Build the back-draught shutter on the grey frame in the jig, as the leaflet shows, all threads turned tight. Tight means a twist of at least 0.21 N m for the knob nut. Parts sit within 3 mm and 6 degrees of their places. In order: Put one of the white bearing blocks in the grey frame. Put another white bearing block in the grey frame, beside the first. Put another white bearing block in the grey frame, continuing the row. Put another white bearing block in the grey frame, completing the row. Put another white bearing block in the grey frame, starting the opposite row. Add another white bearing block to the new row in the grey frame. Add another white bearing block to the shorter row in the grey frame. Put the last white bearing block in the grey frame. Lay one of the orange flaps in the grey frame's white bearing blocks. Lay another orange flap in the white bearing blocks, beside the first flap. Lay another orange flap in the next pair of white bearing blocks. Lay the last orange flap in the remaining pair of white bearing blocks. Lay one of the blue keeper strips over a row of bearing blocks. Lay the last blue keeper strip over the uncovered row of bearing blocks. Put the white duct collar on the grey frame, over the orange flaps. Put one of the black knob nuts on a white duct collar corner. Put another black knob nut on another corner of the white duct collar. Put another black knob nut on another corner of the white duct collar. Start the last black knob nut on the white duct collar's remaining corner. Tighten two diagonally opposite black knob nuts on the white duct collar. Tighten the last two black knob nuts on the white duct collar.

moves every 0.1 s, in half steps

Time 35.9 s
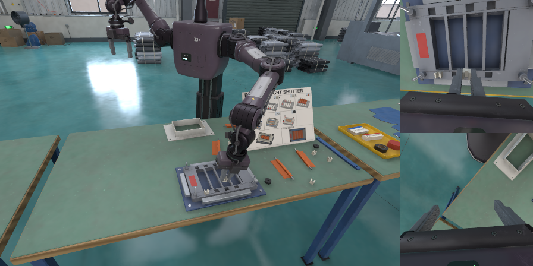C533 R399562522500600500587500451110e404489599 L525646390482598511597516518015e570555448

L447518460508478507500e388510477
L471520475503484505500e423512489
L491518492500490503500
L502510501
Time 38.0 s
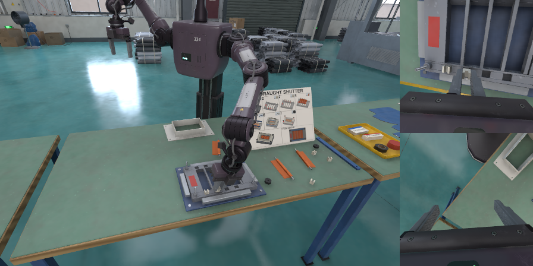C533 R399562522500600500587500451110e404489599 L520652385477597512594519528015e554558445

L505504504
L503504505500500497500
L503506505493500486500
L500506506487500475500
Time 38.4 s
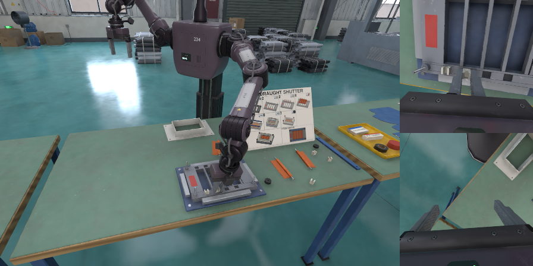C533 R399562522500600500587500451110e404489599 L520653385484598509595513528015e554559445

L499504507485500471500
L499504507484500473500
L500502506490500484500
L500498506497500495500
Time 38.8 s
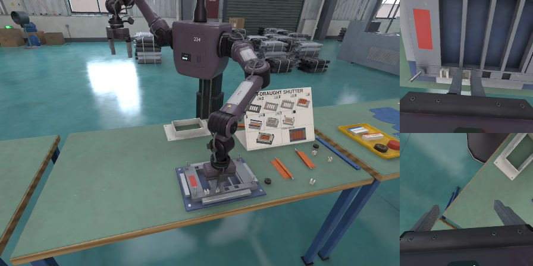C533 R399562522500600500587500451110e404489599 L519654385500600499596500527015e556557445

hold
hold
L502498504502500501514
hold
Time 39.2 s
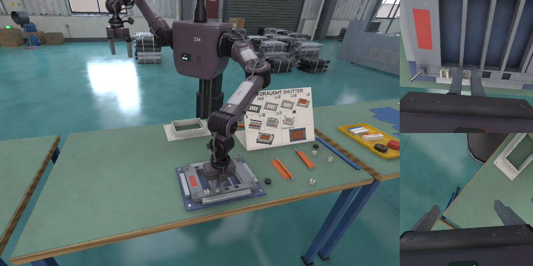C533 R399562522500600500587500451110e404489599 L519654385499600499596501527015e556557445

hold
hold
hold
hold
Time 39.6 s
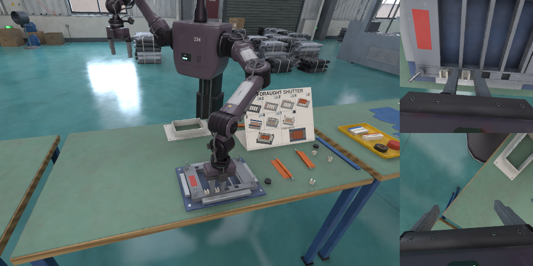C533 R399562522500600500587500451110e404489599 L520654386500600499596501527029e556557445

L500496503
L500482503
L503464503500504500500
L520442507500512500500
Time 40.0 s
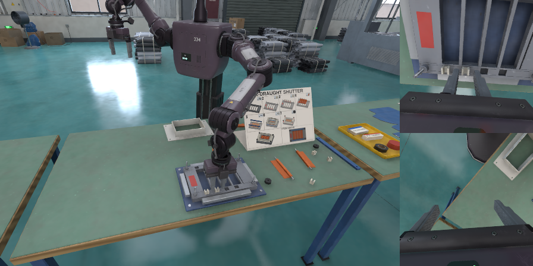C533 R399562522500600500587500451110e404489599 L520649386500600500597501524029e558556445

L545430512500520500500
L573444516500524500500e563458510
L592468522501526498500e567464518
L602486522501524498500e569480528
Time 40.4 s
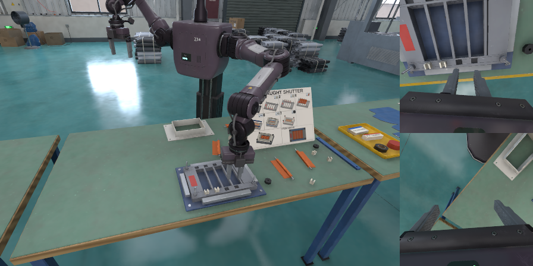C533 R399562523500600500587500451110e404489599 L537639389500600500600500506029e573547448

L604494524500524500500e570488532
L604496524500526500500
L602496522500526500500
L602496522500524500500
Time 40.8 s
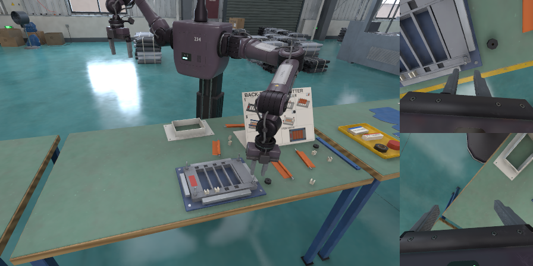C533 R399562522500600500587500451110e404489599 L560638394500600500599500487029e588545456

L602496522501524498500
L604498521501526498500
L602500522500526500500
L602502522500524500500
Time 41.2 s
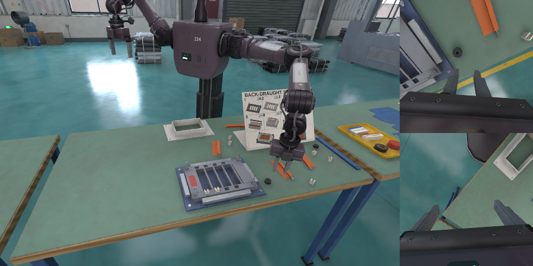C533 R399562522500600500587500451110e404489599 L584638398500600500595500468029e599545465

L602502522500524500500
L602502522500526500500
L602504522498526499500
L601510521498524499500
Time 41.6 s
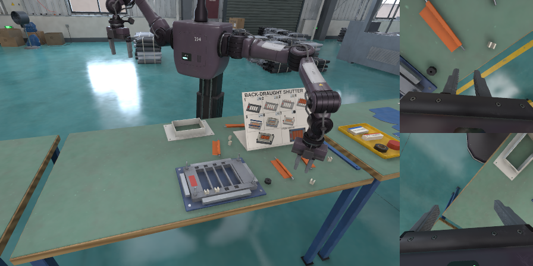C533 R399562522500600500587500451110e404489599 L607640402500600500587500451029e605546472

L598516521500524500500
L584536519500526500500
L566552515498524499500
L539550510500518497500
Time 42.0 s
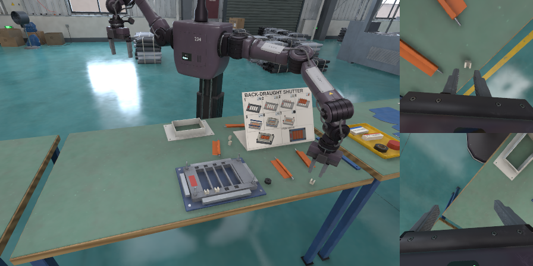C533 R400562522500600500587500451110e404489599 L624649406500600500577500436029e604548471

L515536505498510499500
L500518503500504500500
hold
hold
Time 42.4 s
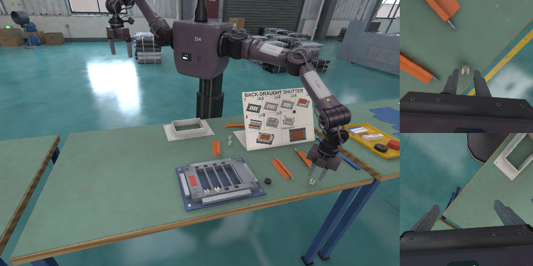C533 R399562522500600500587500451110e404489599 L625653406500600501575500433029e602549469

hold
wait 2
L497498500
hold
hold
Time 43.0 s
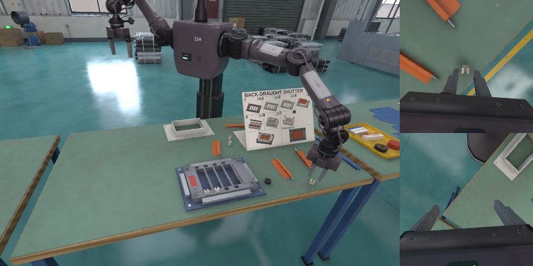C533 R399562522500600500587500451110e404489599 L624653405500600501575500433029e602550469

L499498502
hold
hold
L496508505498502499500
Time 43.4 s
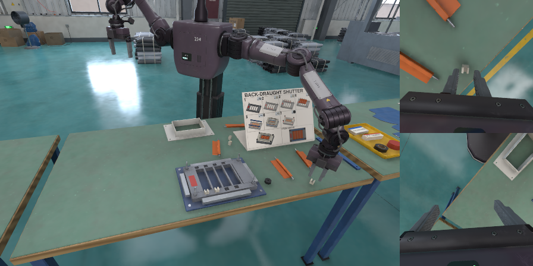C533 R399562522500600500587500451110e404489599 L624653405500600500575500433029e602550469

L495520503
L497526503
L497524503
L497514503
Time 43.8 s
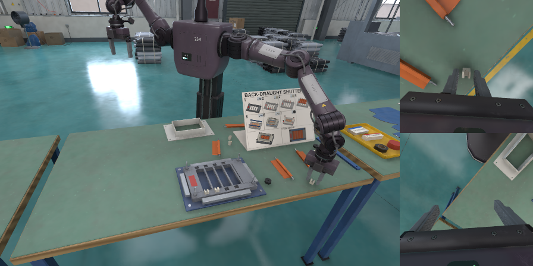C533 R399562522500600500587500451110e404489599 L624659405500600500574500433029e601551468

hold
hold
L500496503
L500496503499500502471
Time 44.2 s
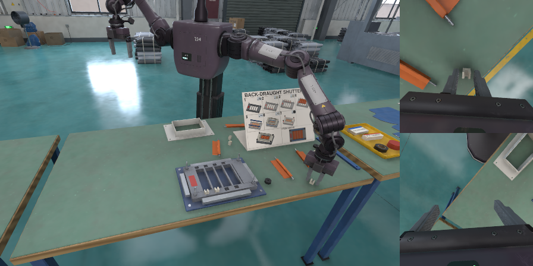C533 R399562522500600500587500451110e404489599 L624659405500600500574500433029e601552467

hold
hold
hold
hold
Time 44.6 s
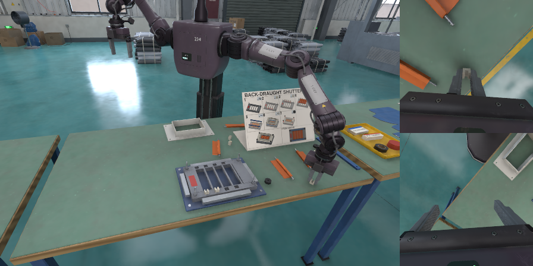C533 R399562522500600500587500451110e404489599 L624659405500600500574500433015e601552468

hold
L497496503
L490490499500496500500
L476480495500492500500
L446472486500484500500
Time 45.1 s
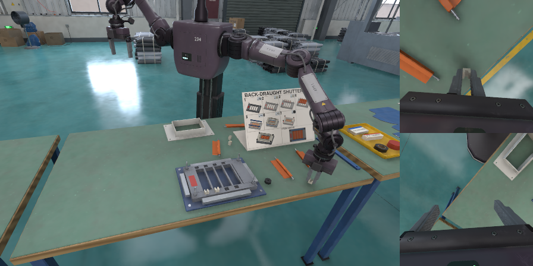C533 R400562522500600500587500451110e404489599 L620657404500600500577500436015e601551468

L422468477500474500500
L409468474501470498500
L404468470500470500500
L403472469502468501500e469494468
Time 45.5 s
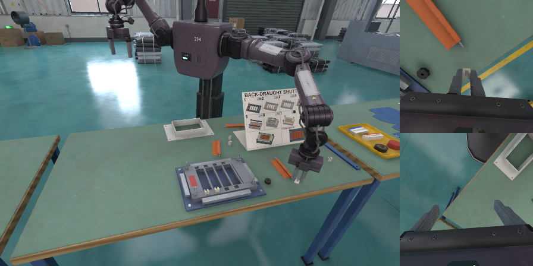C533 R399562522500600500587500451110e404489599 L600650397500600500590500456015e600549466

L403476469503468503500e459496462
L401478468503468505500e453500460
L400482469506468508500e442504458
L399486471506468511500
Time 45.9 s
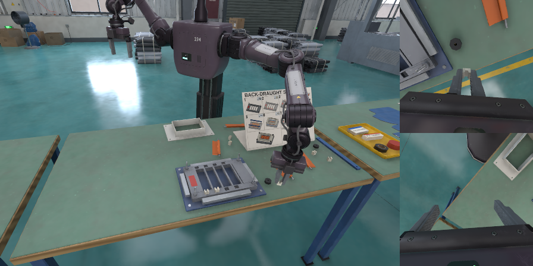C533 R399562522500600500587500451110e404489599 L577646390495600503598506479015e590549457

L397490472506468511500
L398496481509470511500
L394498488511470509500
L392502499509470508500
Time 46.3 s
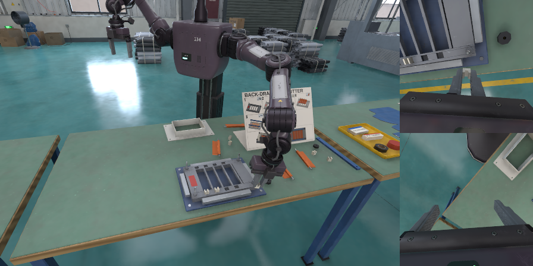C533 R399562522500600500587500451110e404489599 L554646385486599508599513504015e576552450

L393506508509470508500
L398510515509472508500
L406512517509476508500
L433514513508482507500
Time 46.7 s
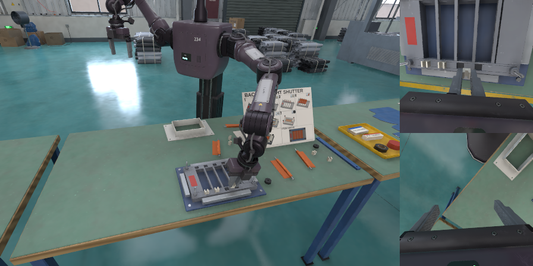C533 R399562522500600500587500451110e404489599 L533649388479597512595518524015e567556447

L461514509505488504500
L482508506
hold
L502496504500500500500
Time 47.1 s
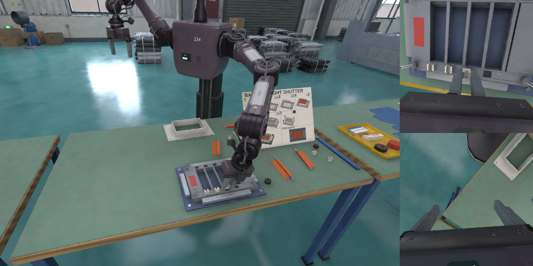C533 R399562522500600500587500451110e404489599 L529650388478597513594518528015e565558447

hold
L500498503
L500502503
L502506504
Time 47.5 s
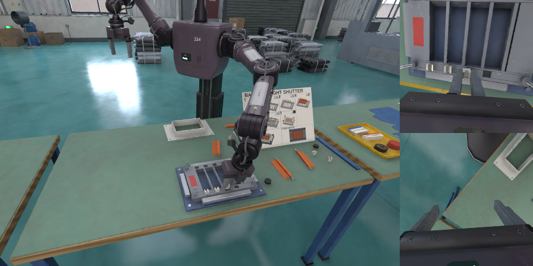C533 R399562522500600500587500451110e404489599 L529651388478597513594518528015e564558447

L503506503
L504502501
L507502501
L507502501
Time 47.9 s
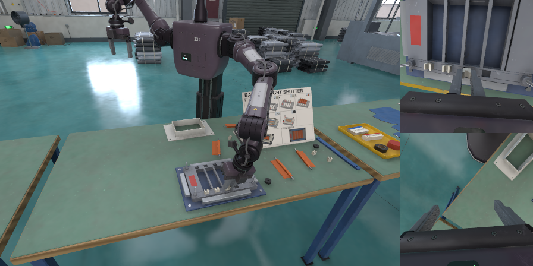C533 R399562522500600500587500451110e404489599 L530652388477597513594518528015e563558446

L504502501
L503504503
L502506504493500486500e506492500
L502506504487500475500
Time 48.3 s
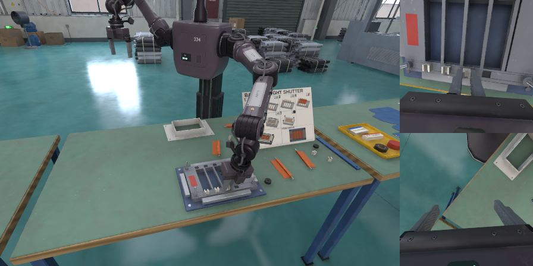C533 R399562522500600500587500451110e404489599 L530653388484598510595513527015e564558446

L502506504482500472500
L499504504484498473500
L499502504490498484500
L500502503497500495500
